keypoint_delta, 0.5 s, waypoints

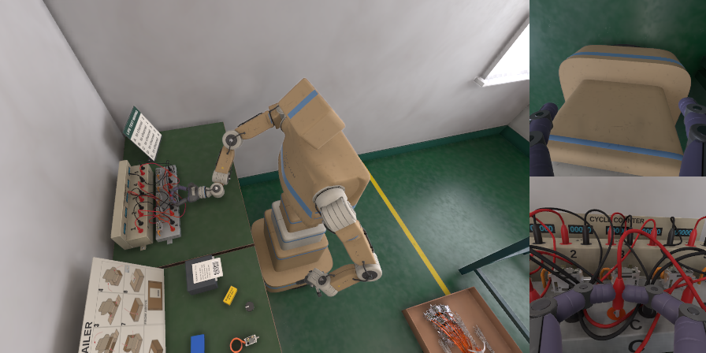R -445 1026 649, -99 3 -15, -15 0 99, 4, tips 0 -10 129, 0 11 129. L 279 1389 368, 7 96 26, -94 15 -32, 126, tips 0 75 146, 0 -74 147. Base. Camera 1890, 2 80 61, 100 -2 0

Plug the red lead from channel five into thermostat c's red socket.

R496498499499499503500499494t500513491i500478485 L500500500 B500500500
